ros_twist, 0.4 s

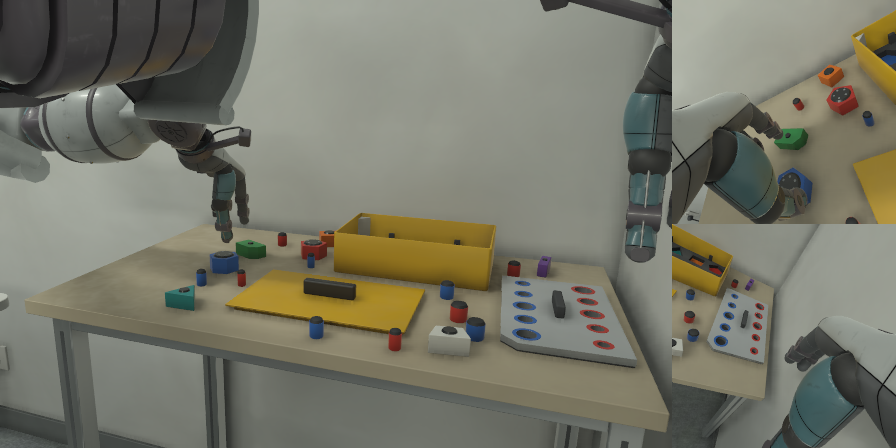R 444 -464 237, 0 0 -100, 100 0 0, 119, tips 21 -14 152, 30 130 154, 6 130 155. L 580 222 93, 5 2 -100, -88 -47 -6, 34, tips 28 -30 153, 30 -130 154, 8 -40 101. Base. Camera -99 -505 351, 79 56 -25, 58 -81 2

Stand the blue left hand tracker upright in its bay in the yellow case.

right_twist: {linear: {x: 0.000, y: 0.000, z: 0.000}, angular: {x: 0.00, y: 0.00, z: 0.00}}
right_gripper: {position: 0.119}
right_thumb: {thumb_x: 0.000, thumb_y: 0.000, thumb_z: 0.000}
right_index: {index_x: 0.000, index_y: 0.000, index_z: 0.000}
right_middle: {middle_x: 0.000, middle_y: 0.000, middle_z: 0.000}
left_twist: {linear: {x: -0.035, y: 0.036, z: -0.040}, angular: {x: -0.02, y: -0.01, z: 0.13}}
left_gripper: {position: 0.036}
left_thumb: {thumb_x: 0.000, thumb_y: 0.000, thumb_z: 0.000}
left_index: {index_x: 0.000, index_y: 0.000, index_z: 0.000}
left_middle: {middle_x: 0.000, middle_y: -0.009, middle_z: -0.016}
cmd_vel: {linear: {x: 0.000, y: 0.000}, angular: {z: 0.000}}
